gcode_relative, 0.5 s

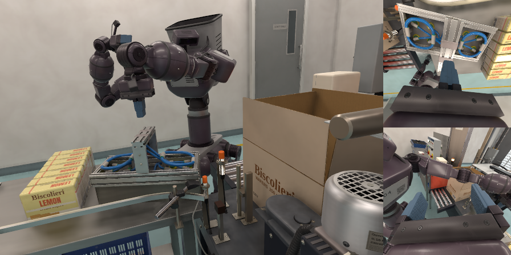R 495 -80 531, -29 96 -8, 89 29 36, 94. L 866 248 287, -1 1 -100, 45 -89 -1, 0. Camera 1385 734 433, -82 -49 -29, -49 87 -8

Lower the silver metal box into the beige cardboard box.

T1 G91 G1 X0.3 Y0.2 Z-0.3
T2 G91 G1 X0.4 Y0.8 Z-22.1 A0.0 B0.1 C-0.5 S79.1
